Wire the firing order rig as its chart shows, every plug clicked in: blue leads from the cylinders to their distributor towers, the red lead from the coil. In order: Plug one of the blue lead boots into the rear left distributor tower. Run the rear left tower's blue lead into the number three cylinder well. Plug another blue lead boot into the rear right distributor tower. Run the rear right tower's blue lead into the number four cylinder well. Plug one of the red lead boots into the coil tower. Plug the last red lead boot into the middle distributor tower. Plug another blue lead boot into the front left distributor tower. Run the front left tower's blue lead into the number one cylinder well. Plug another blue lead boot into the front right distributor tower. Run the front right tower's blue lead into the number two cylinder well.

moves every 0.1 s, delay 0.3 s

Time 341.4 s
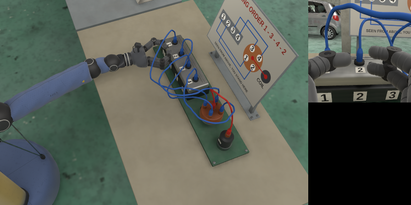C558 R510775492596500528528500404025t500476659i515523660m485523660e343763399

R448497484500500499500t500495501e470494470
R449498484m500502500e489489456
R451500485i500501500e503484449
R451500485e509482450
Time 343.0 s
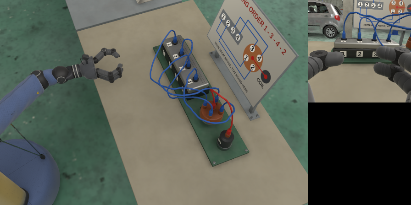C558 R456775475596500528528500404050t500463660i515535661m485535661e329750356

R499499501
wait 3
R498499500
hold
R499499500
hold
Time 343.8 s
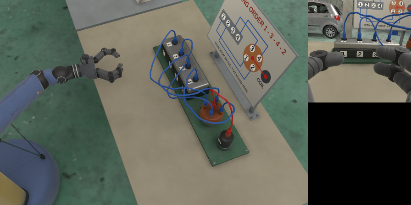C558 R456775476596500528528500404050t500463660i515535661m485535661e329750356

hold
hold
hold
hold
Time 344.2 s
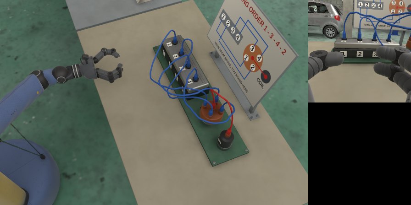C558 R455775476596500528528500404050t500463660i515535661m485535661e329750356

hold
hold
hold
hold
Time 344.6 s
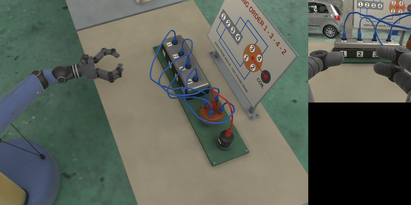C558 R455775476596500528528500404050t500463660i515535661m485535661e329750356

done
